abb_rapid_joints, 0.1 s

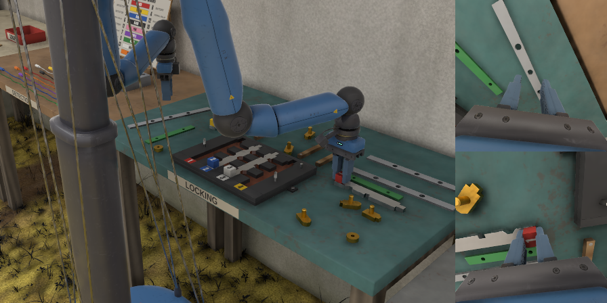R joints 25 6 92 0 -98 -26, 438 -384 27, 0 0 -100, 0 100 0, 22. L joints 19 -5 116 0 -110 -65, 379 320 90, 0 0 -100, 71 70 0, 37. Torso joints 787. Base. Camera -714 -1145 769, 61 65 -44, 73 -69 0
T_ROB_R: MoveAbsJ [25.3,6.2,91.6,0.1,-97.6,-25.5], vmax, fine, tool0;
T_ROB_R: g_MoveTo 21.8;
T_ROB_L: MoveAbsJ [19.4,-5.0,115.6,0.2,-110.5,-64.9], vmax, fine, tool0;
T_ROB_L: g_MoveTo 37.0;
Set_torso [786.6];
Set_base [0.0,0.0,0.0];

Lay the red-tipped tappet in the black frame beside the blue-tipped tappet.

T_ROB_R: MoveAbsJ [25.3,6.1,92.2,0.1,-98.1,-25.5], vmax, fine, tool0;
T_ROB_R: g_MoveTo 0.0;
Set_base [0.1,-0.1,0.0];
